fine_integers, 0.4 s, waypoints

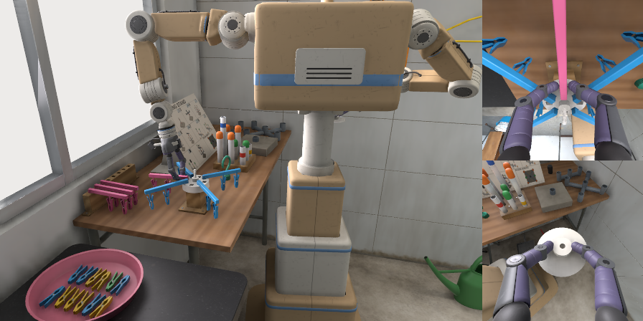R 338 -119 234, 49 58 -65, 76 -64 0, 27, tips 0 -22 146, 0 21 147. L -42 474 114, -7 -21 -97, 98 -20 -2, 15, tips 0 17 145, 0 -14 146. Base. Camera -1175 173 648, 92 7 -38, 7 -100 -1
33844,-11881,23382,-23291,-10814,-10755,2658,0,-2211,14616,0,2107,14686,-4162,47421,11403,23298,18986,-2869,1451,0,1742,14545,0,-1369,14628,0,0,0

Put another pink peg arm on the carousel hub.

33865,-11890,23388,-23282,-10807,-10764,1154,0,-1523,14424,0,1107,14384,-4202,48683,17860,22415,19606,-2612,1938,0,1776,14547,0,-1721,14622,1,-2,0
